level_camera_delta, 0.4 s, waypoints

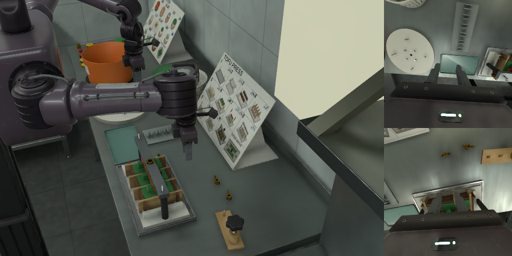R -32 850 1055, 0 100 0, 23 0 -97, 32. L -226 777 1407, 0 100 0, 35 0 -94, 40. Base. Camera 1008, -1 58 81, 100 2 0

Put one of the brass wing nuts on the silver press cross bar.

R550528513500580500500 L500500500 B500500500
